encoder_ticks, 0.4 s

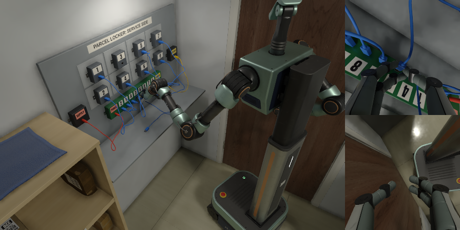R joints -61 -2 121 -9 -76 -78, 0 -260 695, -28 -13 -95, 16 97 -17, 27, tips 0 -23 145, 12 22 147, -12 21 146. L joints 19 26 101 14 -74 -42, 647 407 991, 71 18 -68, -54 75 -37, 0, tips 0 9 144, 12 -15 147, -12 2 140. Torso joints 735. Base. Camera -489 983 1849, 64 -45 -62, -61 -79 -5
1359,2024,3421,1946,1179,1165,27,0,-23,145,12,22,147,-12,21,146,2263,2346,3199,2204,1208,1572,0,0,9,144,12,-15,147,-12,2,140,735,0,0,2048

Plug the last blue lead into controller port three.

1359,2024,3421,1947,1179,1166,27,0,-23,145,12,22,147,-12,21,146,2264,2341,3201,2192,1205,1574,0,0,-1,140,12,6,138,-12,-1,142,735,0,0,2048
